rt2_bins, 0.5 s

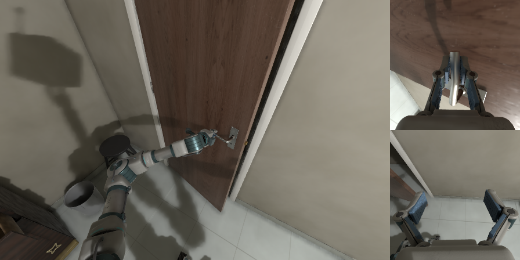R 360 -452 1133, 87 -1 -49, -1 -100 1, 96. L 694 176 1019, 88 -13 -46, 45 -13 88, 16. Base. Head 24 43. Camera 132 31 1576, 67 30 -68, 41 -91 0

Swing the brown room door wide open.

0 128 128 128 128 128 128 0 45 174 128 129 129 90 255 128 128 128 128 128
